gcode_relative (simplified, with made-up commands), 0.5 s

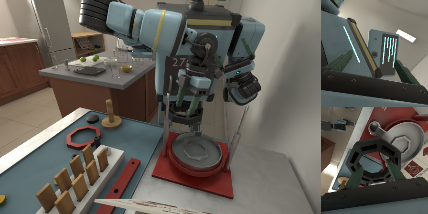R 381 -87 1061, 7 -17 -98, 91 41 0, 61. L 193 113 1234, -18 -58 79, 57 59 56, 110. Base. Camera 850 -213 1337, -86 7 -50, 7 100 3

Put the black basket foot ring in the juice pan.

T1 G91 G1 X88.4 Y28.1 Z-38.2 A-0.3 B0.2 C0.4 S65.0
